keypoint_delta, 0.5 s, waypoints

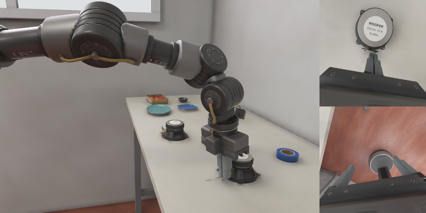R -212 127 164, 0 100 0, -54 0 -84, 110. L 168 325 539, 13 99 8, 53 0 -85, 1. Camera 1192, 0 27 96, 100 -1 0

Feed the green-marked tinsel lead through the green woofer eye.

R500500500 L502499501503499497498499505
